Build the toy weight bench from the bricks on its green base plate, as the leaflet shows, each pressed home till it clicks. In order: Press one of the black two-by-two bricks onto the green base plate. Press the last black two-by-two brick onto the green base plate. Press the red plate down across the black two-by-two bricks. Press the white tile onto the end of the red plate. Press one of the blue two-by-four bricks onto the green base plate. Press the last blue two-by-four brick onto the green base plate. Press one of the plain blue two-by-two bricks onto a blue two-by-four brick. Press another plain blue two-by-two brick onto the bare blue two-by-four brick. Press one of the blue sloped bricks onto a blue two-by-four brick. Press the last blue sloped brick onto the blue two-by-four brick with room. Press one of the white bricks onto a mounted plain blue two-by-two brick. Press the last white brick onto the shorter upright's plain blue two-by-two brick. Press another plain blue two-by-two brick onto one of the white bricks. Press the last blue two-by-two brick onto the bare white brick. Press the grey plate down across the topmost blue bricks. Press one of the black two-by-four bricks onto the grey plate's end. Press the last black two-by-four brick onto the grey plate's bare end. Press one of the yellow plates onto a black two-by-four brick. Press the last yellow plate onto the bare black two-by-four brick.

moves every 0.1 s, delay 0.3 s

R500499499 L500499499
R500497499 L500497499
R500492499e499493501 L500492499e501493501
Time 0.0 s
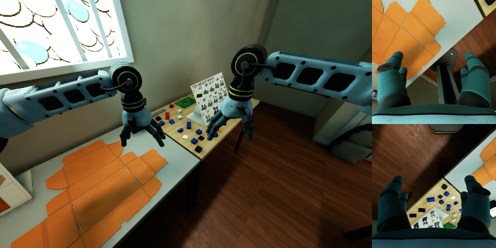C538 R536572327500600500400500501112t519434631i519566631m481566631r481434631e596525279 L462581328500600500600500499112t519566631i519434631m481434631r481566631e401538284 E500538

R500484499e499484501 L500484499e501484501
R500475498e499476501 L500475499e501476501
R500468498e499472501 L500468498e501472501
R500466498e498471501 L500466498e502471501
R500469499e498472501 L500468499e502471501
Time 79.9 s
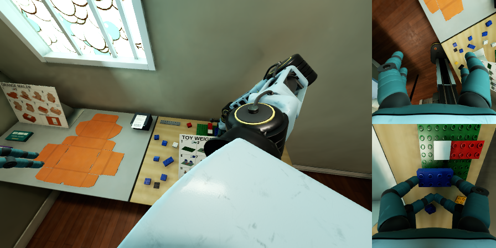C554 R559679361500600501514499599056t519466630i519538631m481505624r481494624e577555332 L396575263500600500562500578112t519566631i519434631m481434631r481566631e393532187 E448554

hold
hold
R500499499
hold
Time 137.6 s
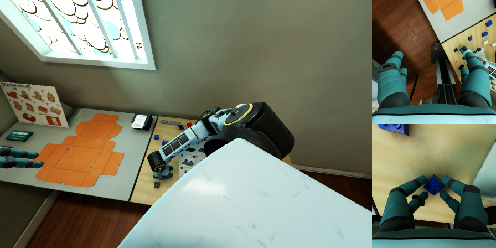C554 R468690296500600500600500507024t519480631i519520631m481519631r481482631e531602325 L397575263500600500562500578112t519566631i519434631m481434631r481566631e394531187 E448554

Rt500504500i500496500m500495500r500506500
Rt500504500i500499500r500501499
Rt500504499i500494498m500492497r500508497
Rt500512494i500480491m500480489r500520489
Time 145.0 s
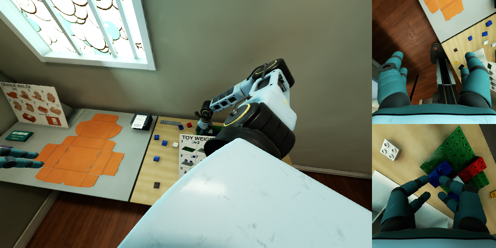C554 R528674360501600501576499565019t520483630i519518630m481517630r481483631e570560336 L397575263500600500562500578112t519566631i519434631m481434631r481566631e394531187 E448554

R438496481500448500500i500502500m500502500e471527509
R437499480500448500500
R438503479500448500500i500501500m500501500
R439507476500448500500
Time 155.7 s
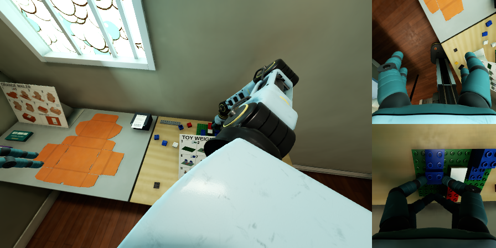C554 R556682370498600499401498515025t519481629i519521630m481505625r481495625e571560335 L396575263500600500562500578112t519566631i519434631m481434631r481566631e394531187 E448554

R500509498
R500509498t500528487i501455469
R500510499
hold
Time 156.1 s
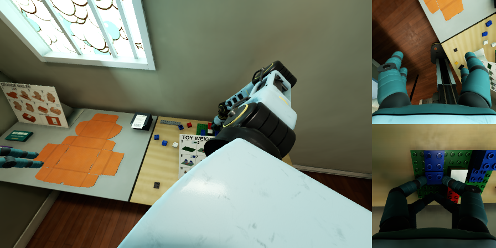C554 R556684370497600499401498514025t519481629i519521630m481505625r481495625e571562335 L396575263500600500562500578112t519566631i519434631m481434631r481566631e394531187 E448554

R500503499
R501499498t500530485i500456472
hold
hold
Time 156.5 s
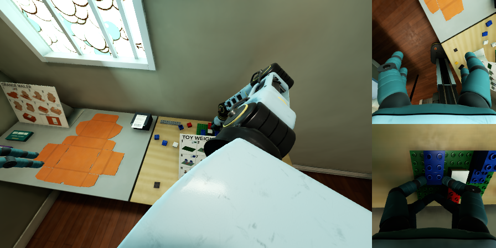C554 R556685371498600499401498514024t519480629i519521630m481505625r481495625e570563336 L396575263500600500562500578112t519566631i519434631m481434631r481566631e394532188 E448554

R500499498
hold
hold
hold
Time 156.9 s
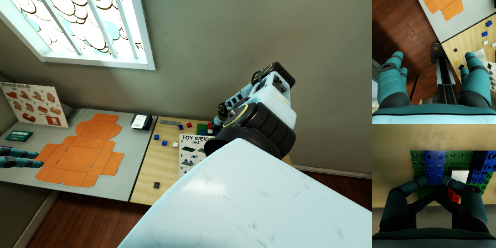C554 R556684370497600499401498514025t519481629i519521630m481505625r481495625e571562335 L396575263500600500562500578112t519566631i519434631m481434631r481566631e394531187 E448554

Rt500516494i500474489m500486492r500514492
R500498499t499500500i500499500m500501500r500501500
Rt500498500i500502500m500502500r500498500
R500498499t500496500i500504500m500504500r500496500
R501498499m500502500
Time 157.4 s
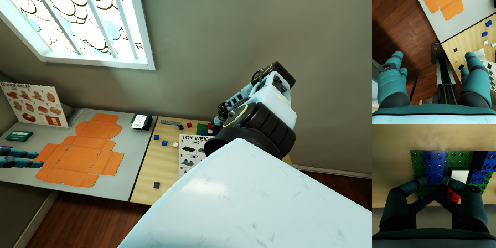C554 R556684370497600499401498514026t519480629i519522630m481505625r481495625e571562335 L396575263500600500562500578112t519566631i519434631m481434631r481566631e394531187 E448554

R501495499
R500484499t500500501i500499500m500509503r500491503
R499472499500499500500t500500501i500499500m500512504r500488504
R492465497500493500500t500499501m500513504r500487504
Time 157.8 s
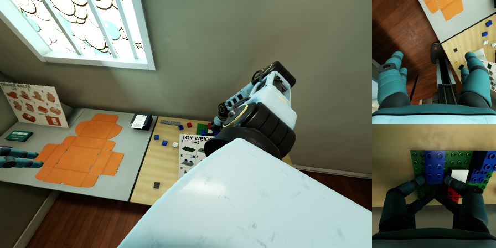C554 R556684370497600499401498514033t519476630i519525631m481509626r481491626e571562335 L396575263500600500562500578112t519566631i519434631m481434631r481566631e394531187 E448554

R483466494500485500500t500494501i500505500m500514503r500486503
R468471489500471500500m500511502r500489502
R455477486500459500500t500495500m500508501r500492501
R447482484500451500500
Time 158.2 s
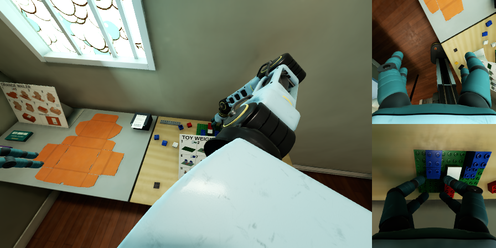C554 R555675370498600499401498510034t519475631i519525631m481520630r481480629e573556334 L396575263500600500562500578112t519566631i519434631m481434631r481566631e394531187 E448554

R444486483500449500500
R443491483500448500500
R444495482500448500500
R443498482501448500500
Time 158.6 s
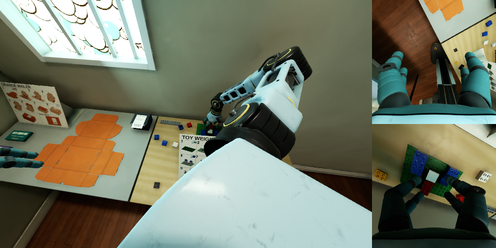C554 R540668366499600498407498464044t519470631i519530631m481530631r481470631e574551334 L396575263500600500562500578112t519566631i519434631m481434631r481566631e394531187 E448554

R444501482501448501500
R443504483501448501500e476529510
R444506482500448500500e471531510
R443508483501448500500
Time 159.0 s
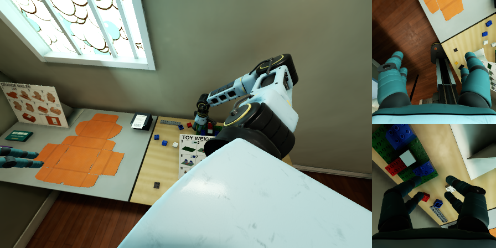C554 R521666360500600498445499417045t519469631i519530631m481530631r481470631e571556336 L397575263500600500562500578112t519566631i519434631m481434631r481566631e394531187 E448554

R444511482501449500500
R444513482501449501500
R444513482500449501500
R444514482500448501500
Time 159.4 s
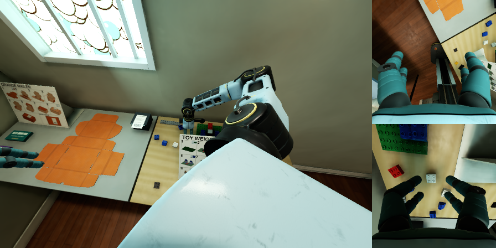C554 R502669355501600499503499400045t519469631i519530631m481530631r481470631e563567339 L397575263500600500562500578112t519566631i519434631m481434631r481566631e394532187 E448554

R444515482501448501500
R444515482501448501500
R446515483501450502500
R455514486501458501500
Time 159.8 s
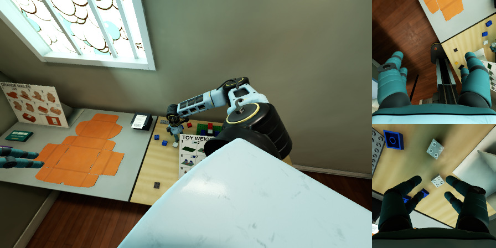C554 R483674349501600499560498420045t519469631i519530631m481530631r481470631e549578340 L397575263500600500562500578112t519566631i519434631m481434631r481566631e394531187 E448554

R467514489501469501500
R482513493501482501500
R492511496
R499507498
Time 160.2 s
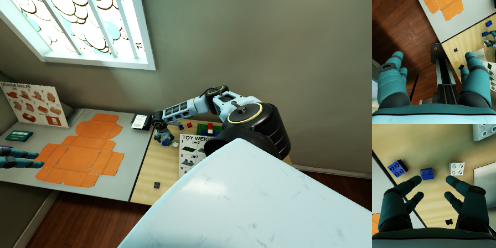C554 R466679344501600500593499464045t519469631i519530631m481530631r481470631e533585339 L397575263500600500562500578112t519566631i519434631m481434631r481566631e394531187 E448554

hold
hold
R501500500500500500500
hold
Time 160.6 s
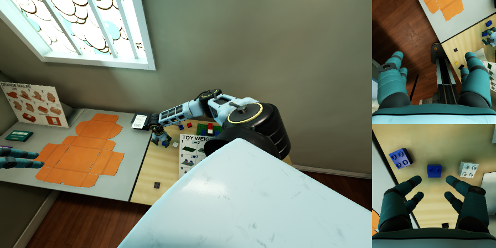C554 R462683343500600500597500474045t519469631i519530631m481530631r481470631e528588337 L397575263500600500562500578112t519566631i519434631m481434631r481566631e394531187 E448554

hold
R500499499
R501504499
R501512499
R502519499
R502520499
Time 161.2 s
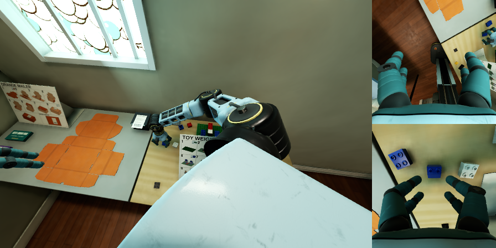C554 R462683343500600500597500474045t519469631i519530631m481530631r481470631e528588337 L397575263500600500562500578112t519566631i519434631m481434631r481566631e394531187 E448554

R502515499t500512500i500489500m500488500r500512500
R501509499
Rt500505500i500495500m500495500r500505500
Rt500507497i500487496m500488496r500512496
